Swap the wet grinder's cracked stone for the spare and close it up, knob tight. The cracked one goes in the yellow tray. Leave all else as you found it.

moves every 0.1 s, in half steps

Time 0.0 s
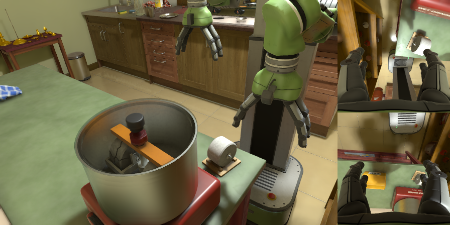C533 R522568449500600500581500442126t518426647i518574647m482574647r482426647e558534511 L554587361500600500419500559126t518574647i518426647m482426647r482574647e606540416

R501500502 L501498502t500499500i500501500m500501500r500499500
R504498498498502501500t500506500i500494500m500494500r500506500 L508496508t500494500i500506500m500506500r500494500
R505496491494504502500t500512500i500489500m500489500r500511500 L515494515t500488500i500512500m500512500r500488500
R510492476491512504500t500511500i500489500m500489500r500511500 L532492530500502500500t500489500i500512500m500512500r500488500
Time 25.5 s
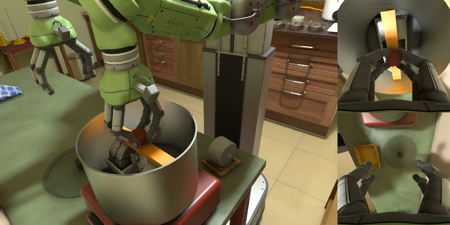C533 R434556385500600500429500430094t518445646i518555647m482555647r482446646e473521447 L480571344500600500426500433012t519514646i518486646m482486646r482514646e538527393

L502496504499394498500
L501494502499394498500
L501494502500394500500
R502498504 L503494503500394500500e498502496
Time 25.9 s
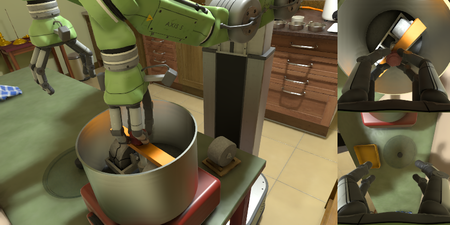C533 R434556386500600500429500430094t518445646i518555647m482555647r482446646e473521447 L480571344501600500496500400012t519514646i518486646m482486646r482514646e537531392

L503494503500392500500e499494498
L503496503500392500500e498494496
L503494503500394500500e497496497
R503496503 L503494503500394500500e497496497
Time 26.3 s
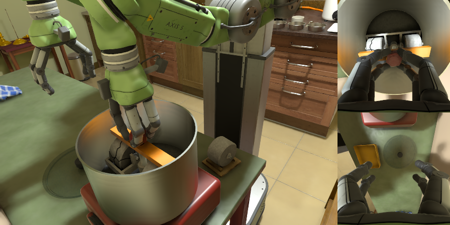C533 R434556386500600500429500430094t518445646i518555647m482555647r482446646e473521447 L480571344500600501562500421012t519514646i518486646m482486646r482514646e537530392

L503494503500394500500
L503494503500394500500e496502495
L502494504500392500500e496498495
L503494503500394500500e497498497
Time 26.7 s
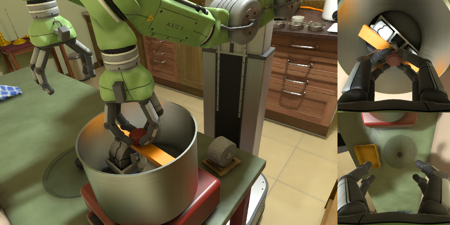C533 R434556386500600500429500430094t518445646i518555647m482555647r482446646e473521447 L480571344500600501599500489012t519514646i518486646m482486646r482514646e537531392

L503494503500394500500e498498496
L502494504500392500500e498496496
L502494504500392500500e497496497
L502494504500394500500e497498499
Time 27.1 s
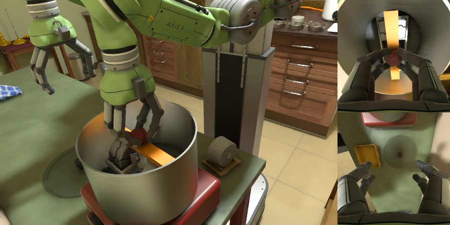C533 R434556386500600500429500430094t518445646i518555647m482555647r482446646e473521447 L480571344500600501577500564012t519514645i518486646m482486646r482514646e537531392

L502494504500394500500
L502494504500394500500t499496498i500507497m500506497r500493497
L502494504498392501500t500501500i500501500m500501500r500499500
L502494504498416501500i500499500m500499500r500501500
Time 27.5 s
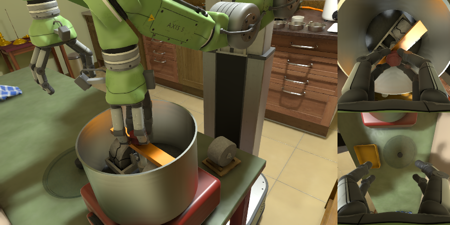C533 R434556386500600500429500430094t518445646i518555647m482555647r482446646e473521447 L480571344500600500507500600013t519514646i518486646m482486646r482514646e537534391

L502496504500460500500t500501500i500499500m500499500r500502500
Lt500502500i500498500m500498500r500502500
Lt500503500i500498500m500498500r500503500
Lt500506500i500494499m500495499r500506500
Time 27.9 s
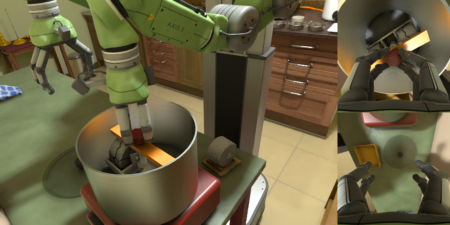C533 R434556386500600500429500430094t518445646i518555647m482555647r482446646e473521447 L480571344499600500479500598019t519517646i518483647m482483646r482517646e536535391

Li500493499m500494499r500506500
Lt499503501m500494500
Lt499501501i500498501m500497501
Lm500500501
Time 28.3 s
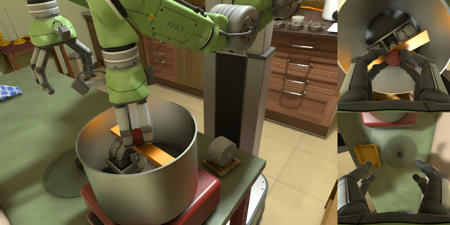C533 R434556386500600500429500430094t518445646i518555647m482555647r482446646e473521447 L480571344500600500480500598030t519522647i518476646m482476646r482523646e536535391

hold
Li500501500
L503500501
hold
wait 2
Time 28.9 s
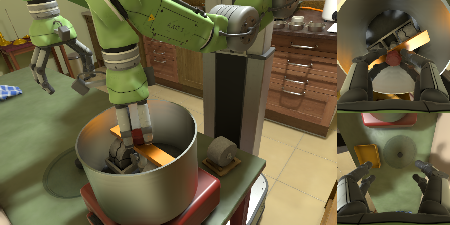C533 R434556386500600500429500430094t518445646i518555647m482555647r482446646e473521447 L480571344500600500480500598029t518522647i518477647m482477647r482523646e536535391

L503498503500544500500
L503498503500588500500
L503498501500606500500t500501500
L501498502500606500500
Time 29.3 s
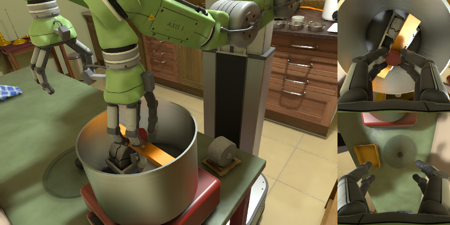C533 R434556386500600500429500430094t518445646i518555647m482555647r482446646e473521447 L480571344500600500532500595029t518522647i518477647m482477647r482523646e537533391

L501498502500606500500
L503498501500606500500
L503498501500606500500
L503498501500606500500
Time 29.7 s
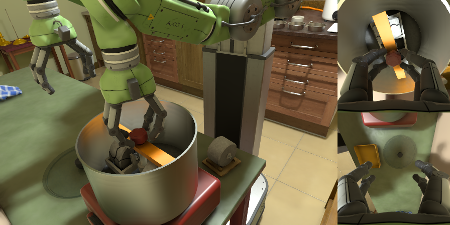C533 R434556386500600500429500430094t518445646i518555647m482555647r482446646e473521447 L480571344500600500594500535030t518523647i518477647m482477647r482523646e538529392

L501498502500606500500
L501498502500608500500
L501498502500606500500
L503498503500606500500
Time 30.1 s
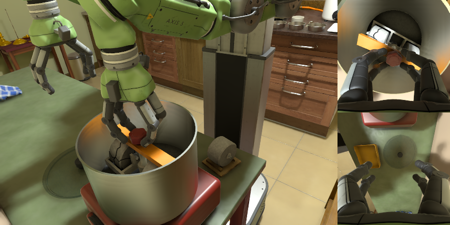C533 R434556386500600500429500430094t518445646i518555647m482555647r482446646e473521447 L480571344500600500594500465030t518523647i518477647m482477647r482523646e538526392

L503498503500606500500
L503500501500606500500
L501500502500606500500
L501498502500606500500
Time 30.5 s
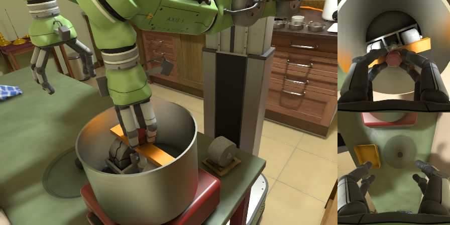C533 R434556386500600500429500430094t518445646i518555647m482555647r482446646e473521447 L480571344501600500541500409030t518523647i518477647m482477647r482523646e539522393

L501498502500606500500
L503498501500606500500
L503498503500606500500
L503498501500606500500e500494500
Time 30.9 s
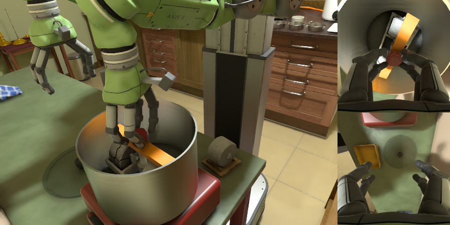C533 R434556386500600500429500430094t518445646i518555647m482555647r482446646e473521447 L480571344501600500454500411030t518523647i518477647m482477647r482523646e539518394

L503498501500606500500
L501498502500606500500e499498498
L501498502501608502500
L503498501501608502500
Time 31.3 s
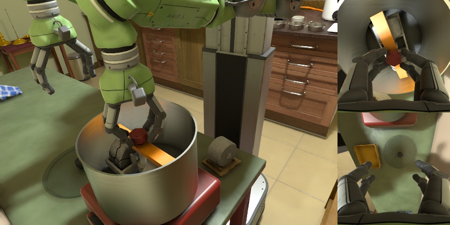C533 R434556386500600500429500430094t518445646i518555647m482555647r482446646e473521447 L480571344500600500407500462030t518523647i518477647m482477647r482523646e539517394

L503498501500606500500
L502498504500606500500
L501498502498606501500
L503498501498606501500
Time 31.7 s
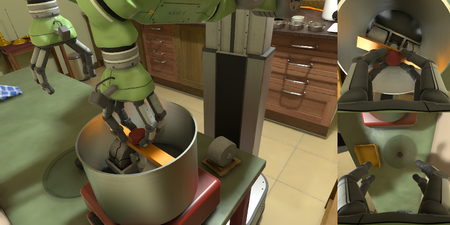C533 R434556386500600500429500430094t518445646i518555647m482555647r482446646e473521447 L480571344500600499409500541030t518523647i518477647m482477647r482523646e540514394

L503500503500606500500
L503498501500606500500t500497500i500503500m500503500r500498501
L503498501500606500500t500495500i500505500m500505500r500493501
L503500501500598500500t500495500i500505500m500505500r500490500
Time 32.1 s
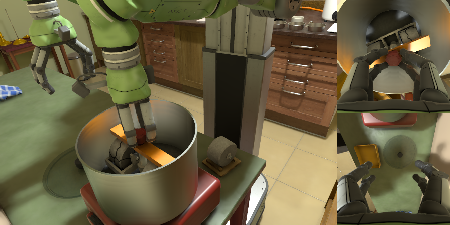C533 R434556386500600500429500430094t518445646i518555647m482555647r482446646e473521447 L480571344500600500474500597023t518519647i518480647m482481647r482519647e540511394

L503500501500562500500t500495500i500506500m500505500r500494500
L501498502500522500500t500495500i500506500m500505500r500495500
Lt500498499i500503499m500503499r500496499
L503498503500500500500t500494497i500509496m500508496r500489495
Lt500491495i500515493m500515493r500484492
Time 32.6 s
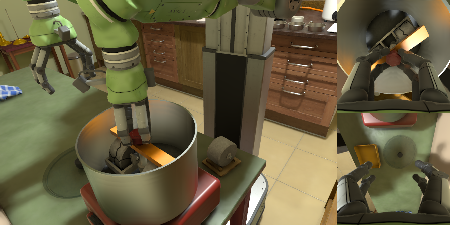C533 R434556386500600500429500430094t518445646i518555647m482555647r482446646e473521447 L480571344500600500492500600017t518516647i518483647m482484647r482515647e540511394

Lt500490496i500516493m500516494r500484493
Le492544492
L501496502m500514495
L501496502500476500500
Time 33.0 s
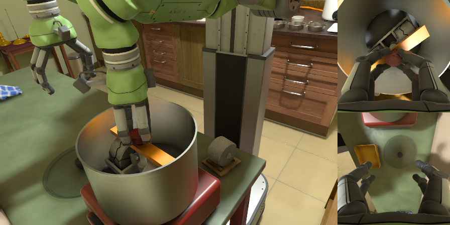C533 R434556386500600500429500430094t518445646i518555647m482555647r482446646e473521447 L480571344500600500492500600014t519515646i518485646m482486646r482513646e540511394

L501496502500434500500
L501496502500404500500
L501496502500394500500
L503496501500394500500
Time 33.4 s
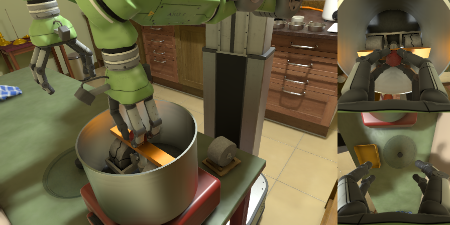C533 R434556386500600500429500430094t518445646i518555647m482555647r482446646e473521447 L480571344500600500428500570014t519515646i518485646m482486646r482513646e540515394

L503496501498394501500
L503496501498394501500
L503496501500394500500
L503496501500392500500
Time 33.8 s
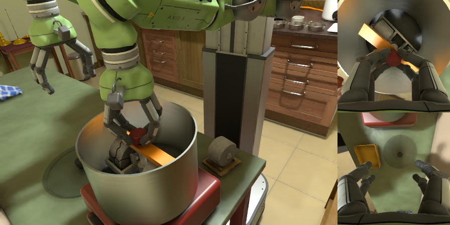C533 R434556386500600500429500430094t518445646i518555647m482555647r482446646e473521447 L480571344500600500400500497014t519515646i518485646m482486646r482513646e539519394

L503496501500394500500
L503496503500394500500
L503496503500394500500
L503496503500392500500
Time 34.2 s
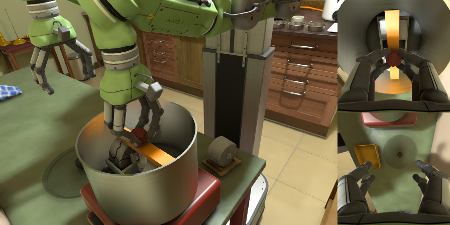C533 R434556386500600500429500430094t518445646i518555647m482555647r482446646e473521447 L480571344500600500425500433014t519515646i518485646m482486646r482513646e539524393

L503496503500392500500
L503496503500394500500
L503496503500394500500
L503496503500394500500
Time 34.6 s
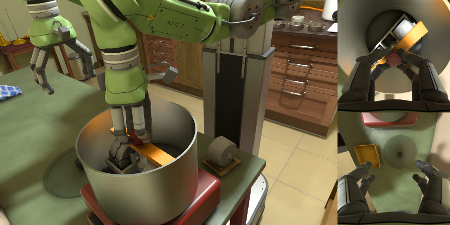C533 R434556386500600500429500430094t518445646i518555647m482555647r482446646e473521447 L480571344500600500507500400014t519515646i518486646m482486646r482513646e538528392

L503496503502394499500
L503496503502394499500e493506494
L503496503500392500500e497498497
L503496503500394500500e497496497
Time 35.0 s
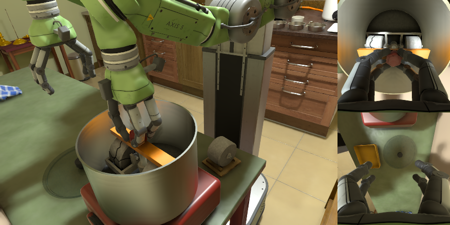C533 R434556386500600500429500430094t518445646i518555647m482555647r482446646e473521447 L480571344500600500576500435014t519515646i518485646m482486646r482513646e537530392

L503496503500394500500
L503496503500394500500e496502495
L502496504500394500500e497496497
L502496504500394500500e498496496
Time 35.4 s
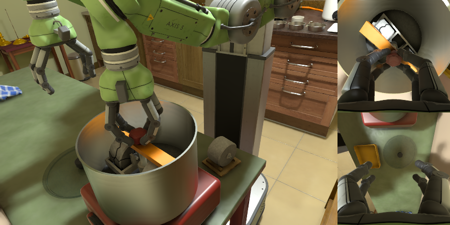C533 R434556386500600500429500430094t518445646i518555647m482555647r482446646e473521447 L480571344500600500600500509014t519515646i518485646m482486646r482513646e537531392

L502496504500392500500e498500494
L502496504500392500500e498500496
L502496504500394500500e498498496
L502496504500394500500e498502496
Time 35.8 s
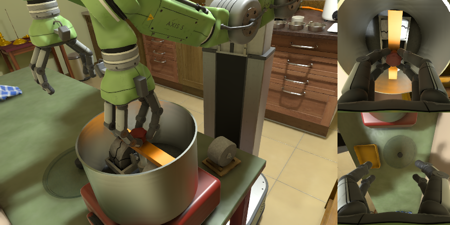C533 R434556386500600500429500430094t518445646i518555647m482555647r482446646e473521447 L480571344500600500562499578014t519515646i518485646m482486646r482513646e537531392

L502496504498394501500
L502496504498392501500t500495498i500507497m500507497r500492497
L502496504501394502500t500501500i500501500m500501500r500500501
L501496502501418502500i500499500m500499500r500501500
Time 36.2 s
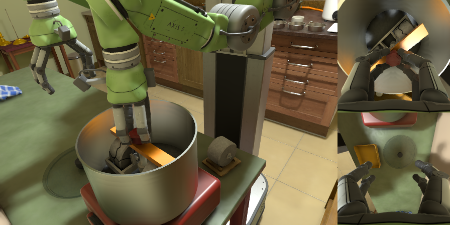C533 R434556386500600500429500430094t518445646i518555647m482555647r482446646e473521447 L480571344499600500489500599016t519516646i518484646m482484646r482514647e536535391

L501496502500460500500t500502500i500499500m500499500r500502500
Lt500502500i500498500m500498500r500502500
Lt500503500i500498500m500498500r500503500
Lt500504500i500495500m500495500r500507500
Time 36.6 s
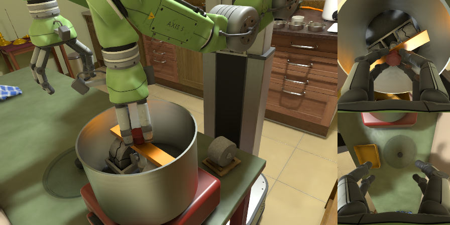C533 R434556386500600500429500430094t518445646i518555647m482555647r482446646e473521447 L480571344500600500479500598022t519519646i518482647m482482646r482517647e536535391

Li500495500m500494500r500508500
Lt500502500r500505500
Lm500498500
Lt500501500
L503500501500524500500
